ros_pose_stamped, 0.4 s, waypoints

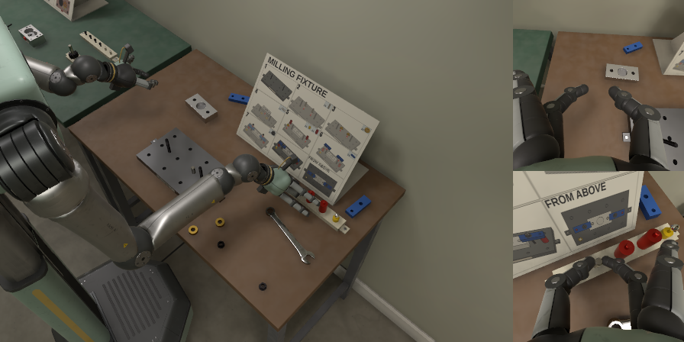R 659 -256 45, 67 -16 -72, -14 -99 9, 8, tips 0 -14 145, 23 93 138, 0 12 147, -23 93 137. L 450 288 174, 76 14 -64, 18 -98 -1, 30, tips 0 25 145, 23 -100 131, 0 -23 147, -23 -100 131. Base. Camera 137 -819 1158, 33 49 -81, 83 -55 0
right_pose: {position: {x: 0.6585, y: -0.2560, z: 0.0450}, orientation: {x: 0.926, y: -0.051, z: 0.367, w: 0.067}}
right_gripper: {position: 0.0080}
right_thumb: {thumb_x: 0.0000, thumb_y: -0.0139, thumb_z: 0.1452}
right_index: {index_x: 0.0230, index_y: 0.0926, index_z: 0.1375}
right_middle: {middle_x: 0.0000, middle_y: 0.0118, middle_z: 0.1467}
right_ring: {ring_x: -0.0230, ring_y: 0.0927, ring_z: 0.1375}
left_pose: {position: {x: 0.4496, y: 0.2882, z: 0.1740}, orientation: {x: -0.901, y: -0.080, z: -0.424, w: 0.042}}
left_gripper: {position: 0.0302}
left_thumb: {thumb_x: 0.0000, thumb_y: 0.0249, thumb_z: 0.1448}
left_index: {index_x: 0.0230, index_y: -0.1002, index_z: 0.1313}
left_middle: {middle_x: 0.0000, middle_y: -0.0230, middle_z: 0.1468}
left_ring: {ring_x: -0.0230, ring_y: -0.1003, ring_z: 0.1313}
base: {forward: 0.0000, left: 0.0000, turn_left: 0.000}

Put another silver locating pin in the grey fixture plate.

right_pose: {position: {x: 0.6556, y: -0.2523, z: 0.0688}, orientation: {x: 0.926, y: -0.051, z: 0.367, w: 0.068}}
right_gripper: {position: 0.0000}
right_thumb: {thumb_x: 0.0000, thumb_y: -0.0084, thumb_z: 0.1434}
right_index: {index_x: 0.0230, index_y: 0.0935, index_z: 0.1363}
right_middle: {middle_x: 0.0000, middle_y: 0.0043, middle_z: 0.1439}
right_ring: {ring_x: -0.0230, ring_y: 0.0935, ring_z: 0.1363}
left_pose: {position: {x: 0.4495, y: 0.2888, z: 0.1739}, orientation: {x: -0.901, y: -0.080, z: -0.424, w: 0.042}}
left_gripper: {position: 0.0303}
left_thumb: {thumb_x: 0.0000, thumb_y: 0.0250, thumb_z: 0.1447}
left_index: {index_x: 0.0230, index_y: -0.1026, index_z: 0.1289}
left_middle: {middle_x: 0.0000, middle_y: -0.0230, middle_z: 0.1461}
left_ring: {ring_x: -0.0230, ring_y: -0.1026, ring_z: 0.1289}
base: {forward: 0.0003, left: 0.0009, turn_left: -0.001}
